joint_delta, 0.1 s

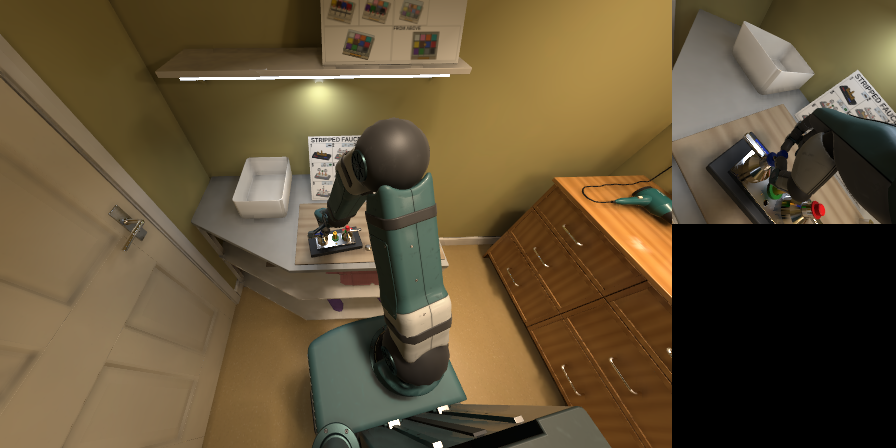R joints -10 28 128 -13 0, 534 98 124, 0 0 -100, 98 17 0, 3, tips 18 34 106, 19 58 108, 6 45 65. Torso joints 655. Base. Head -12 52. Camera 15 158 821, 61 -13 -78, -21 -98 0

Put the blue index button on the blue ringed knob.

R498513499487503497t501503499i501497498m500499500 B500500500
